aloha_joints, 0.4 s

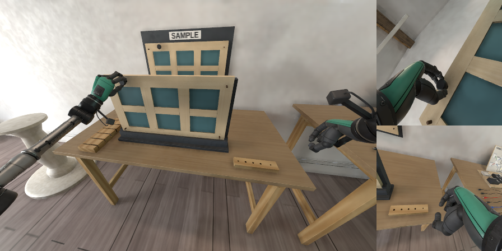R joints 37 61 -9 120 49 -87 64, 532 -311 983, 17 27 -95, 88 -47 2, 8, tips 18 30 106, 18 63 108, 7 43 74, -10 40 66, -21 39 60. L joints 57 58 -34 65 20 37 16, 717 439 1122, 100 -4 -1, 2 52 -86, 23, tips 18 -27 124, 25 -66 126, 5 -64 124, -10 -43 56, -22 -42 51. Torso joints 206. Base. Head 10 24. Camera 167 16 1273, 82 16 -56, 17 -98 -3
[0.997, 1.007, -0.602, 1.130, 0.343, 0.642, 0.278, 0.24, 0.018, -0.027, 0.124, 0.025, -0.066, 0.126, 0.005, -0.064, 0.124, -0.010, -0.043, 0.056, -0.022, -0.042, 0.051, 0.646, 1.062, -0.164, 2.102, 0.861, -1.513, 1.118, 0.09, 0.018, 0.030, 0.106, 0.018, 0.063, 0.108, 0.007, 0.043, 0.074, -0.010, 0.040, 0.066, -0.021, 0.039, 0.060, 0.206, 0.000, 0.000, 0.000, 0.174, 0.420]

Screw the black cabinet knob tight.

[1.022, 1.015, -0.630, 1.116, 0.301, 0.661, 0.279, 0.11, 0.019, -0.026, 0.124, 0.025, -0.067, 0.126, 0.005, -0.064, 0.124, -0.010, -0.042, 0.056, -0.022, -0.042, 0.051, 0.646, 1.062, -0.164, 2.101, 0.862, -1.513, 1.117, 0.09, 0.018, 0.030, 0.106, 0.018, 0.063, 0.108, 0.007, 0.043, 0.074, -0.010, 0.040, 0.066, -0.021, 0.039, 0.060, 0.206, 0.000, 0.000, 0.000, 0.172, 0.421]
